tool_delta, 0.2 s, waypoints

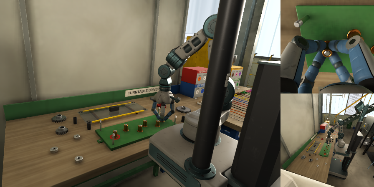R 147 400 873, 2 100 3, -98 2 17, 14, tips 0 -16 157, 17 0 157, 0 17 157, -16 0 157. Base. Camera 443, 2 30 96, 100 -6 0

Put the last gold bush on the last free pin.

R500501502500500500486t500508496i486498493m499491495r510498495 B500500500
